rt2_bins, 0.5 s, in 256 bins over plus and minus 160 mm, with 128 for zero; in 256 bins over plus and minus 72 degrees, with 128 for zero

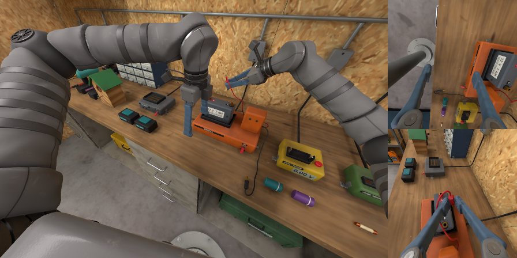R 698 -21 257, 44 66 -61, 89 -37 25, 13. L 451 85 217, 9 -1 -100, 95 -30 9, 110. Camera 100 18 530, 69 15 -70, 22 -98 0

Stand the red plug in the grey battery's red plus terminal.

0 128 166 113 139 136 123 255 128 128 128 128 128 128 28
